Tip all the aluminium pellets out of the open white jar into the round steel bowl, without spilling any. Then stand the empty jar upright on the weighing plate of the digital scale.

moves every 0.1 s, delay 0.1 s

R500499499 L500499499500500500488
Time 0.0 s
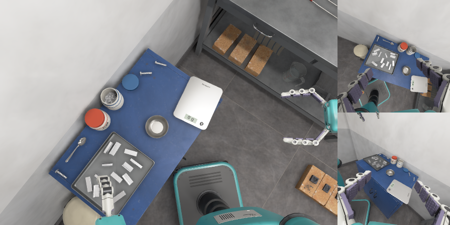C580 R581653275409541504504499600116e619580183 L459635221460585534508466594116e565594130

L501502502500500501500
L502507508500500502500
L504516518499500504500
L507527530498499506500
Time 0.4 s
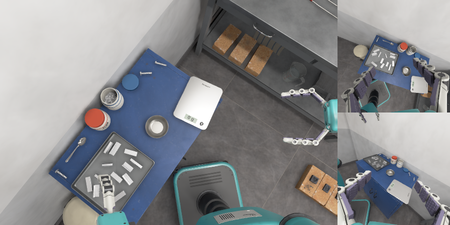C580 R581653276409541504504499600116e619580183 L460637223459585534508466594104e564593129

L509537539498499508500
L510543545498499509500
L511545547498499510500
L511546548498499510500
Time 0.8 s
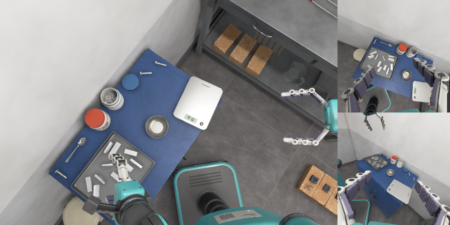C580 R581653276409541504505499600116e619580183 L462650236451581531510470595104e553590126

L511546547497500510500
L511547546497500510500
L510547546497499509500
L509548546498499509500
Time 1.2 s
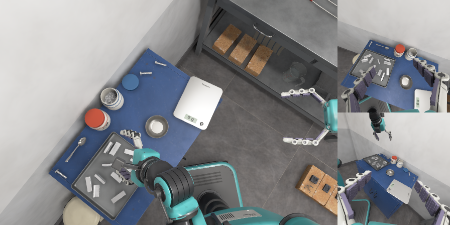C580 R581653276409541505505499600116e619580183 L465666253440575527513475596104e537583139

L508549546498499509500
L508549545497499510500
R500498498 L507550544497499510500
L506550544497499510500
